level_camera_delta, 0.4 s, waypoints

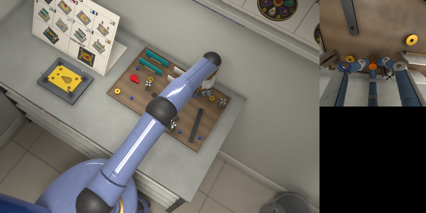R 269 1185 609, 4 100 5, -56 -2 83, 20, tips 0 -18 147, 16 9 147, -15 9 147. Base. Camera 2079, 7 91 40, 100 -7 0

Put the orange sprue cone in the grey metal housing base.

R500500500500500500481t500504500i494497499m505497498 B500500500
